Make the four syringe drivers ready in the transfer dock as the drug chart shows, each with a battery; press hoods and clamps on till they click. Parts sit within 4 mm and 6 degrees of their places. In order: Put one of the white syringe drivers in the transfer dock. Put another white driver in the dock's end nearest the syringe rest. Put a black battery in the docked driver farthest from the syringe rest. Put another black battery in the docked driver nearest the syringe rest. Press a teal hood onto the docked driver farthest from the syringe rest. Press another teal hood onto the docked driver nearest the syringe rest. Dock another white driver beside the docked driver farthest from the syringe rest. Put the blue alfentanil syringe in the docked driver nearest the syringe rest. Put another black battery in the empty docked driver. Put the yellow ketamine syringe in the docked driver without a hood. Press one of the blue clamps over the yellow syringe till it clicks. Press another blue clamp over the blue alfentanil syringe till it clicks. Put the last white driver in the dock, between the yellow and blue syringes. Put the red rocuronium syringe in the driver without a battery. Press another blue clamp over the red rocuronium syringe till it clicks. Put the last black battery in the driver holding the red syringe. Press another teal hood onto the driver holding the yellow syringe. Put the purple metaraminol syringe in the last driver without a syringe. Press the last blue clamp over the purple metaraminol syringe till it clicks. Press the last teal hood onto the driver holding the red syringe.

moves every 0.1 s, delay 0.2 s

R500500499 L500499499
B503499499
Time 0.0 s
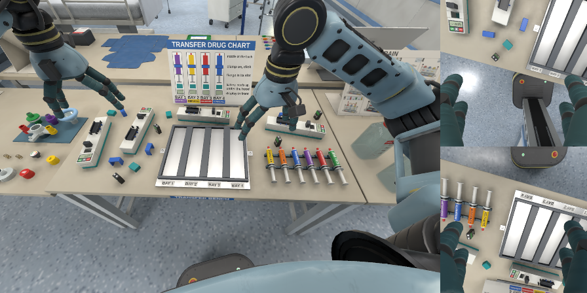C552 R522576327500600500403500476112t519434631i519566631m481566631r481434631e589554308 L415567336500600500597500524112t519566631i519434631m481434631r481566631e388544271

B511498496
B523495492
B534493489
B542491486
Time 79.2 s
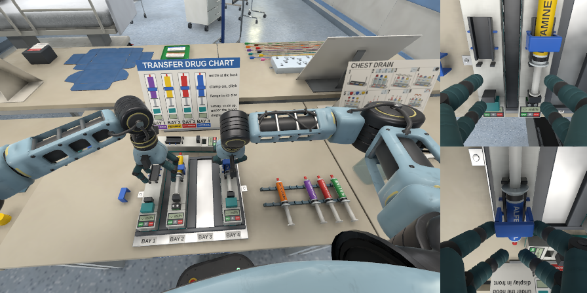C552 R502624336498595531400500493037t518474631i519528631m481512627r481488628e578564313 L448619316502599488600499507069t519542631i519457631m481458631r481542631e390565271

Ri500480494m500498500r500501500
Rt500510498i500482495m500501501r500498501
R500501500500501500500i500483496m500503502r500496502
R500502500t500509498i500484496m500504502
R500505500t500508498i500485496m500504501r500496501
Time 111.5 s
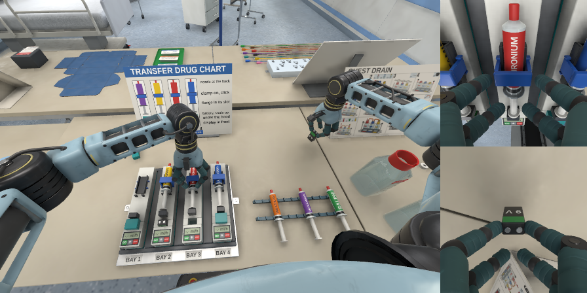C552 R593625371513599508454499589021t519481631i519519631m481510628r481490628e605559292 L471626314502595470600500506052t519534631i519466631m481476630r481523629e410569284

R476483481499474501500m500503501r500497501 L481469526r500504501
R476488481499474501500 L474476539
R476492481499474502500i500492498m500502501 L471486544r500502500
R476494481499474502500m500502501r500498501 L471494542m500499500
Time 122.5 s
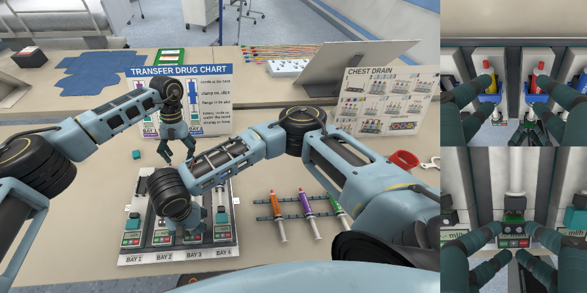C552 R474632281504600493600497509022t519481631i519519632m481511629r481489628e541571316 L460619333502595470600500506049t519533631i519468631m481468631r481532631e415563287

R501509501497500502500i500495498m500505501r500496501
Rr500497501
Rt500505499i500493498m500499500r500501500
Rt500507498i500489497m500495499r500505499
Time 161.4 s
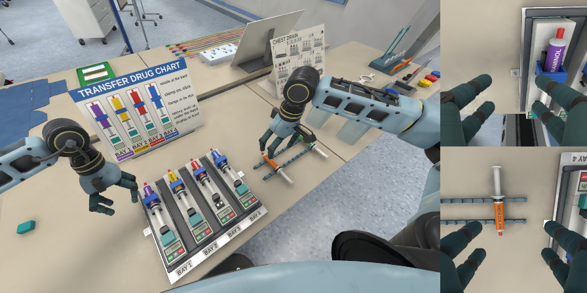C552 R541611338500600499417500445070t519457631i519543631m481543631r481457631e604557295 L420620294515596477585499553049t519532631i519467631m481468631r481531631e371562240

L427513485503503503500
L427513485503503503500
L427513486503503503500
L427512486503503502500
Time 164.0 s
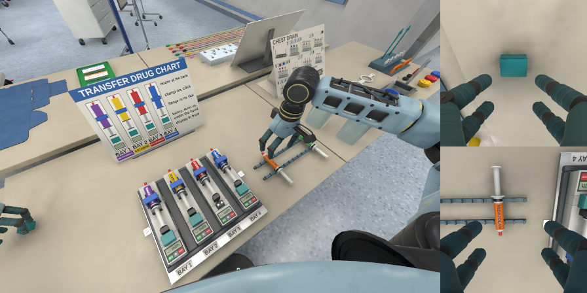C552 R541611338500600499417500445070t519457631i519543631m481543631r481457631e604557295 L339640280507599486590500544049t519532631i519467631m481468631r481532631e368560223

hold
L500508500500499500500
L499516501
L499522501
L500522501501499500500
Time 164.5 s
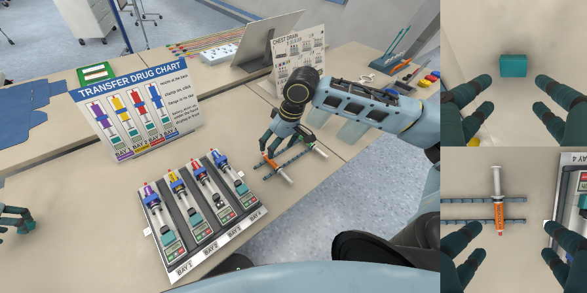C552 R541611338500600499417500445070t519457631i519543631m481543631r481457631e604557295 L339642280507599486590500544049t519532631i519467631m481468631r481532631e369560224

L500516500
hold
hold
hold
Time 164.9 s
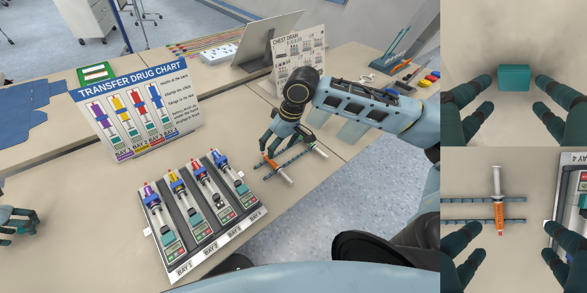C552 R541611338500600499417500445070t519457631i519543631m481543631r481457631e604557295 L339648280507599486589500545049t519532631i519467631m481468631r481532631e369563226

hold
Lt500494500i500506500m500506500r500494500
L501499499500501500500t500488500i500512500m500512500r500488500
Li500512500
L501499499500500500500t500496499i500506499m500506499r500495499
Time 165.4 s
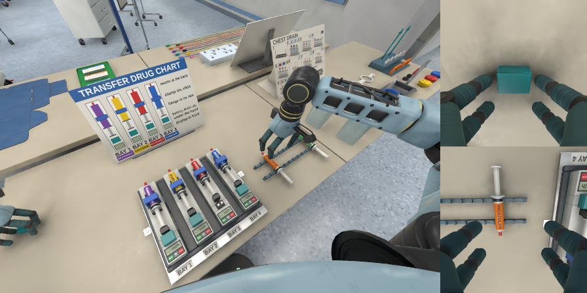C552 R541611338500600499417500445070t519457631i519543631m481543631r481457631e604557295 L339648280507599487589500545040t519527631i519471631m481472631r481528631e369563226

Lt500488495i500520493m500518494r500482494
L501499499500500500500t500477490i500535483m500530485r500470485
Lt500473488i500539479m500534481r500466481
L501497500500500500500t500473488i500540479m500524486r500476486
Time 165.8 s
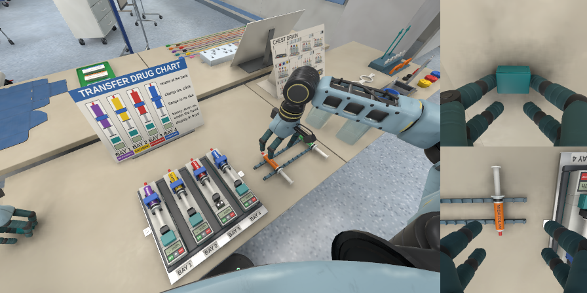C552 R541611338500600499417500445070t519457631i519543631m481543631r481457631e604557295 L339648280507599486589500545030t519522630i519476631m481494625r481506624e369563226

L501489500t500475490i500538481m500516492r500484492
L502479500t500477491i500536483m500514493r500487493
L506465500t500478492i500534484m500512494r500488494
L512454500t500480493i500532486m500511495r500489495
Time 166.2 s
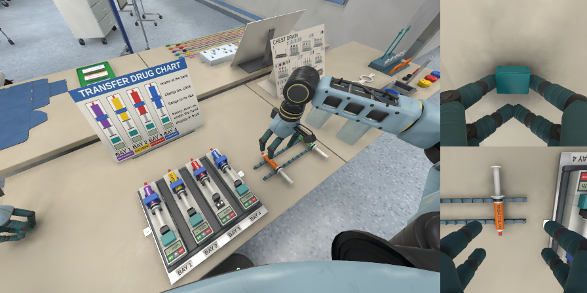C552 R541611338501600499417500445070t519457631i519543631m481543631r481457631e604557295 L339646280507599486589500545029t519522630i519476631m481495625r481505625e369562225

L522450501500499500500i500531487m500509495r500491495
L534452502t500481494i500529488m500508496r500492496
L547461503t500482495i500528489m500507497r500493497
L559471504499498500500t500483495i500527490m500506497r500494497
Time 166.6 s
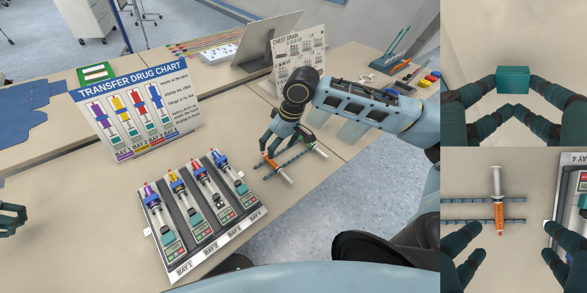C552 R541611338501600499417500445070t519457631i519543631m481543631r481457631e604557295 L344632281507599487589500545030t519522630i519476631m481494626r481505625e368557219

L568481505t500484495i500526491m500505498r500495498
L574489506499498499500t500485496i500524492m500503499r500497499
L577494506t500487496i500522493m500501500r500499500
L578496506500498499500t500488497i500520494m500500499r500501500
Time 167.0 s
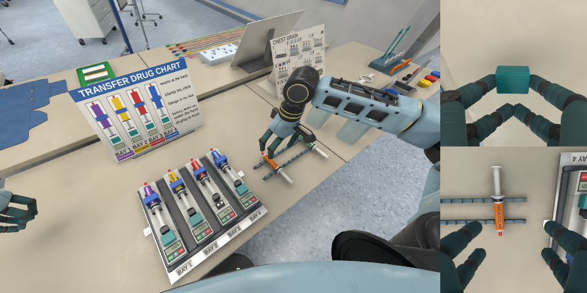C552 R541611338501600499417500445070t519457631i519543631m481543631r481457631e604557295 L366624283506599487588501547030t519522631i519476631m481493626r481506626e368554216

L579497505500498499500t500489497i500518494m500499500r500501500
L579497505500498499500t500490497i500517495m500498501r500502501
L579497505500498499500t500491497i500516495m500497501r500502501
L579497506500498499500t500490497i500517495m500498501
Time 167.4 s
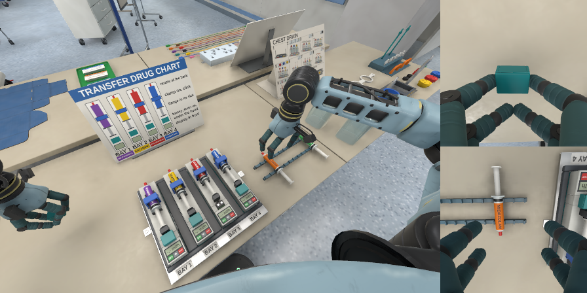C552 R541611338501600499417500445070t519457631i519543631m481543631r481457631e604557295 L389623285506599487587501548031t519522631i519475631m481492627r481508627e368555218

L578497506500498499500e503515538
L578497506t500489497i500519494m500501499r500499499
L578497506500498499500i500520494m500503499r500498499
L578497506t500488497
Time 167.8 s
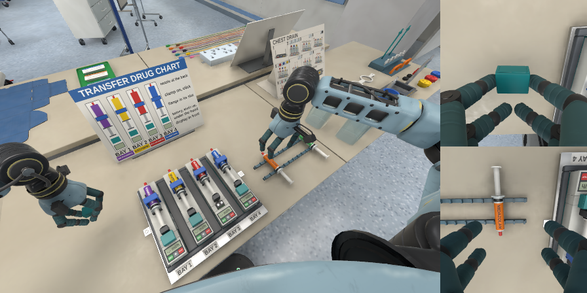C552 R541611338501600499417500445070t519457631i519543631m481543631r481457631e604557295 L413623287507599487587501550031t519522631i519475631m481491627r481508627e369560228

L578497505500498499500i500520493r500498499
L578497505500498499500
L577497505t500489497i500519494m500499500r500499500
L577497506500498499500i500518495r500501501
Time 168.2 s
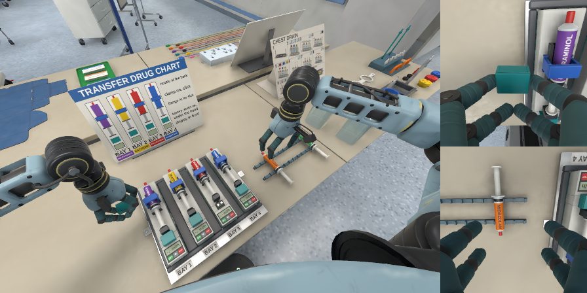C552 R541611338501600499417500445070t519457631i519543631m481543631r481457631e603557295 L433622289507599486586501552030t519522631i519476631m481493626r481507626e373567245

L577497506t500490497i500517495m500498501r500502501
L577497506501498499500i500516495
L577497505m500498501
L577497505501498499500
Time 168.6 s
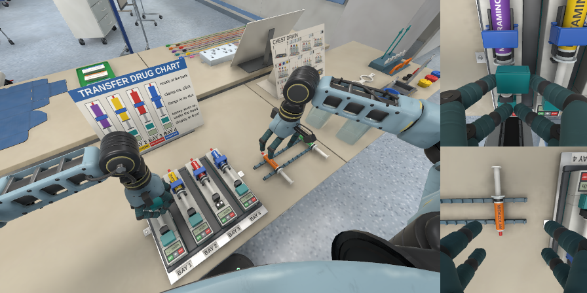C552 R541611338501600499417500445070t519457631i519543631m481543631r481457631e603557295 L457621292508599486585501553031t519522631i519476631m481491627r481509627e385573263

L577497505m500499500
L576498505i500517495
L570502505500499499500m500501500
L561508504t500489497i500518494m500502499r500499499
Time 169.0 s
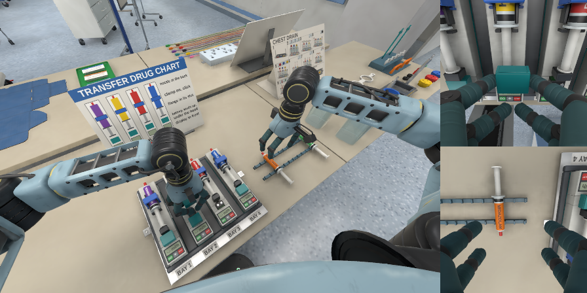C552 R541611338500600499417500445070t519457631i519543631m481543631r481457631e603557295 L480621294508599487584501554031t519522631i519476631m481490627r481509627e404576278

L542516502501499499500
L525520501
L510517500
hold
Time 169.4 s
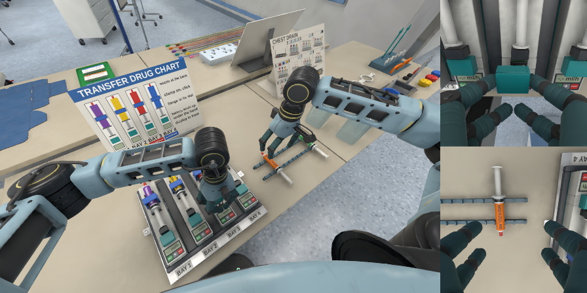C552 R540611338500600499417500445070t519457631i519543631m481543631r481457631e603557295 L496624295508599486583501555031t519522631i519476631m481492627r481508626e418578283

hold
hold
hold
hold
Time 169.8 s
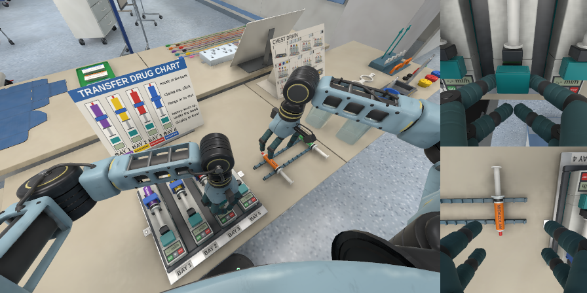C552 R540611338500600499417500445070t519457631i519543631m481543631r481457631e603557295 L497627295509599487583500555031t519522631i519476631m481492627r481508626e419579283

L499500499
hold
L498501498
hold
L498500498
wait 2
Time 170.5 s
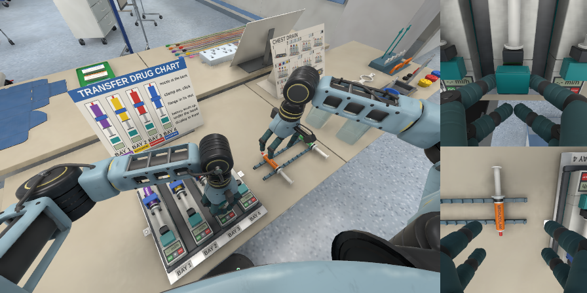C552 R540611338500600499417500445070t519457631i519543631m481543631r481457631e603557295 L497627295509599487583500555031t519522631i519476631m481492627r481508626e418579283

hold
L499500499
L500502499
L500506499
L500511499
L499513499
L499514499
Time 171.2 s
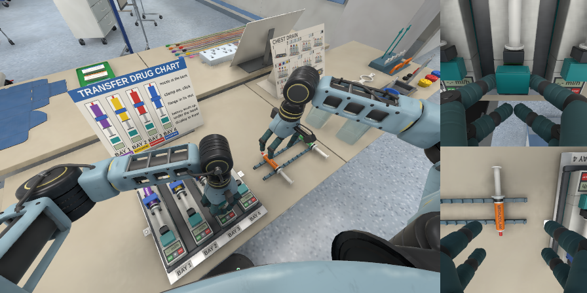C552 R540611338500600499417500445070t519457631i519543631m481543631r481457631e603557295 L497628295509599487583500555031t519522631i519476631m481492627r481508626e418580283

L499514499
L499514499
L499511499
L500507499
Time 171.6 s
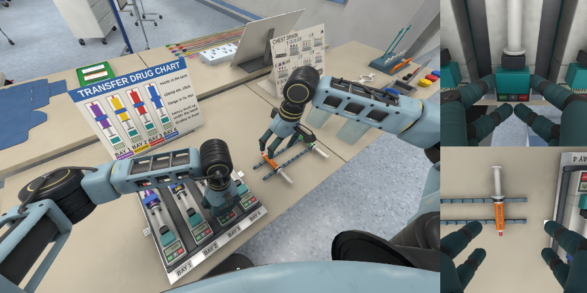C552 R540611338500600499417500445070t519457631i519543631m481543631r481457631e603557295 L497633295509599487583500555031t519522631i519476631m481492627r481508626e418581282

L499505499
L499504499i500519494m500501500r500499500
L499500499t500488497
L499497499i500520494m500502500r500498500
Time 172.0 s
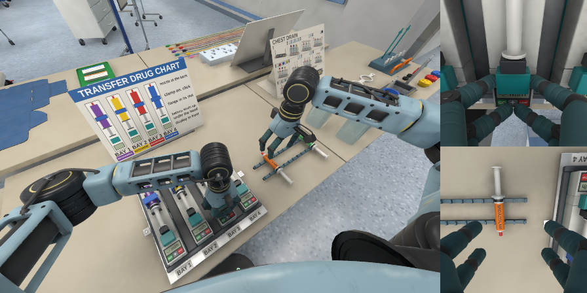C552 R540611338500600499417500445070t519457631i519543631m481543631r481457631e603557295 L497634295509599488583500555030t519522631i519476631m481492626r481508626e418582282

L499496499
hold
Lt500489497i500518494m500499500r500501500
Lt500491497i500516495m500497501r500503501
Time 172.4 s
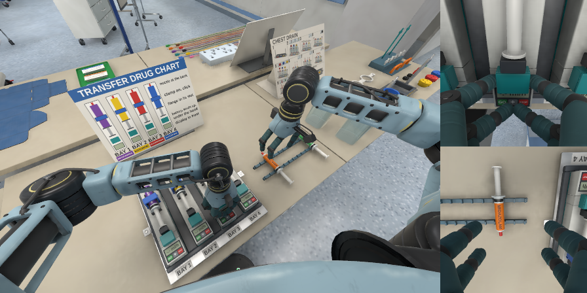C552 R540611338500600499417500445070t519457631i519543631m481543631r481457631e603557295 L497634295509599487583500555031t519522631i519476631m481493627r481507627e418582282

Lt500492498i500514496m500495502r500505502
Li500513497r500505502
Lt500494499i500510498m500497501r500503501
Lt500498499i500504499m500501499r500499499
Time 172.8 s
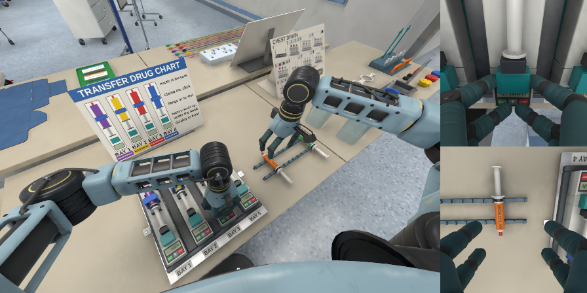C552 R540611338500600499417500445070t519457631i519543631m481543631r481457631e603557295 L497634295509599487583500555031t519523631i519476631m481489628r481511628e418582282

Lt500501500i500499500
Lt500503500i500497500m500499499r500500499
L500496499t500505500i500495500m500496500r500503500
L499489499t500517499i500483499m500478503r500522503
L497479499t500518499i500482499m500471503r500529503
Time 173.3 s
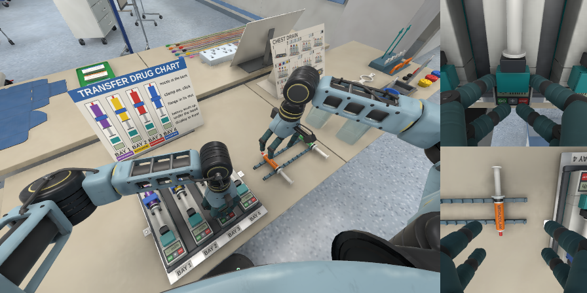C552 R540611338500600499417500445070t519457631i519543631m481543631r481457631e603557295 L497633295509599487583500555037t519526632i519473632m481488627r481511627e418581282

L489467497i500487499m500474503r500527503
L478459494t500506500m500483501r500517501
L462462490i500499500
L445470487r500504500
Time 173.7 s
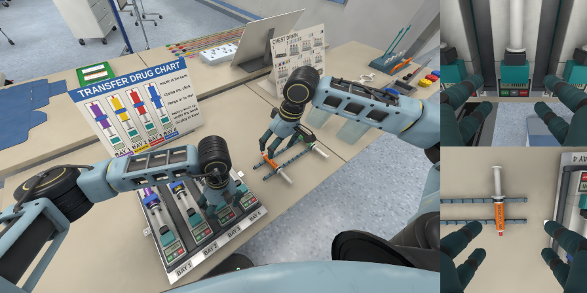C552 R540611338500600499417500445070t519457631i519543631m481543631r481457631e603557295 L494625295509599488583499555070t519543631i519457631m481461631r481539631e416578282

L433478484m500498500
L426483482
L424485481
L423486481r500501500
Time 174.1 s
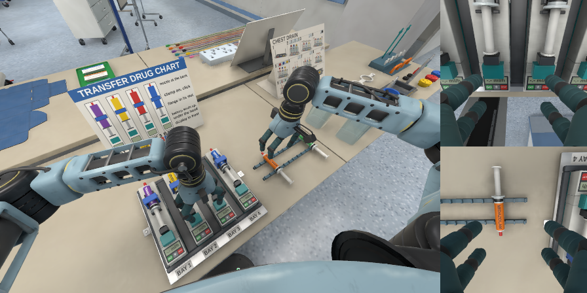C552 R540611338500600499417500445070t519457631i519543631m481543631r481457631e603557295 L477617291510599488583499555070t519543631i519457631m481458631r481542631e399575276

L423486481
L423486481
L423487481
L423487481
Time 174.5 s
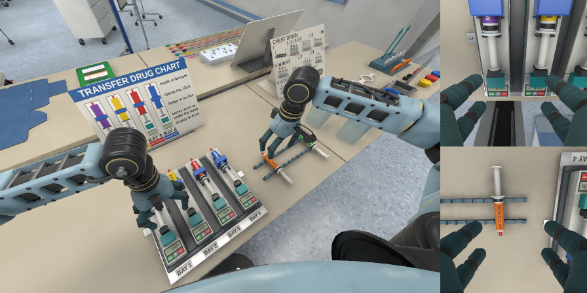C552 R541611338500600499417500445070t519457631i519543631m481543631r481457631e603557295 L454612286510599488583498555070t519543631i519457631m481457631r481543631e381570259

L423487481
L423487481
L426490482
L433495483
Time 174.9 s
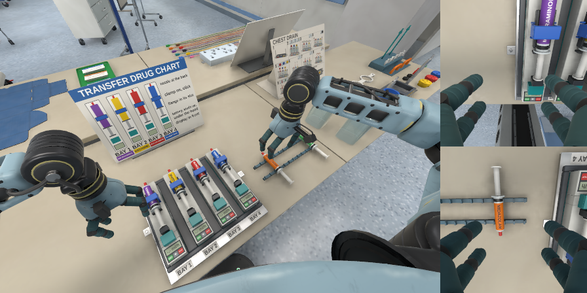C552 R541611338500600499417500445070t519457631i519543631m481543631r481457631e604557295 L431608280510599488583499555070t519543631i519457631m481457631r481543631e370561235

L450505487
L468513491
L483514495
hold
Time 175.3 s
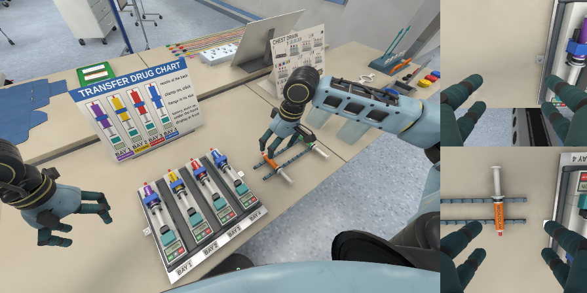C552 R541611338500600499417500445070t519457631i519543631m481543631r481457631e604557296 L414609276509599488583499555070t519543631i519457631m481457631r481543631e368554219

hold
L500501499500500501500
hold
hold
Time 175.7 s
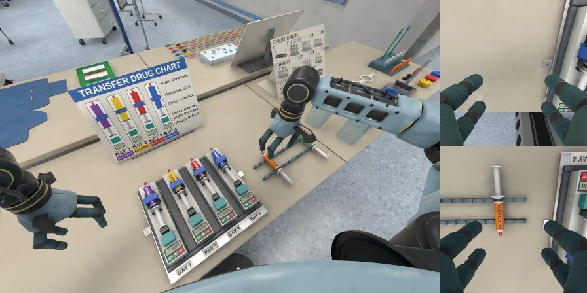C552 R541611338500600499417500445070t519457631i519543631m481543631r481457631e604557295 L412611276509599487583500555070t519543631i519457631m481457631r481543631e368554217

hold
hold
hold
hold
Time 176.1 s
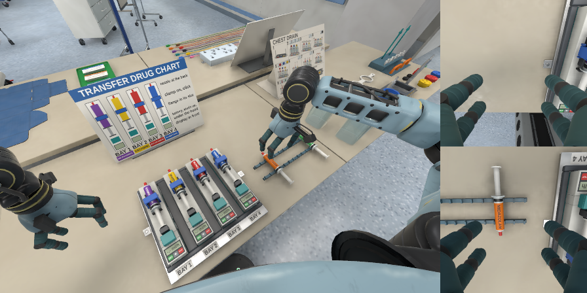C552 R541611338500600499417500445070t519457631i519543631m481543631r481457631e604557295 L412611276508599487583500555070t519543631i519457631m481457631r481543631e368554217

hold
hold
hold
hold
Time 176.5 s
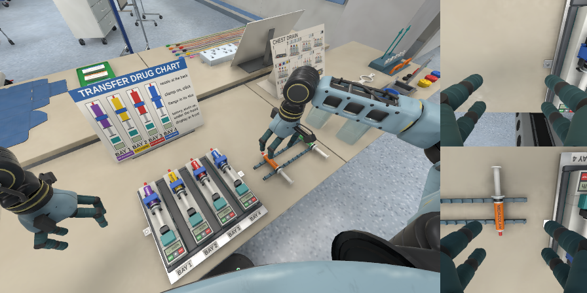C552 R541611338500600499417500445070t519457631i519543631m481543631r481457631e604557295 L412611276508599487583500555070t519543631i519457631m481457631r481543631e368554217

hold
hold
hold
hold
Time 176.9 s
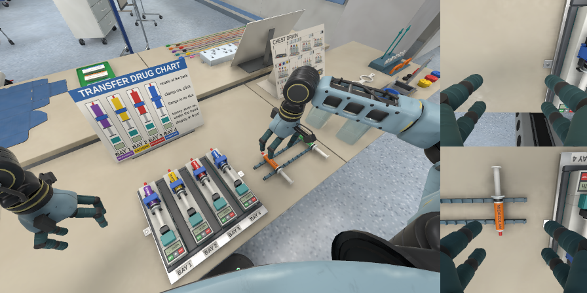C552 R541611338500600499417500445070t519457631i519543631m481543631r481457631e604557295 L412611276508599487583500555070t519543631i519457631m481457631r481543631e368554217

done
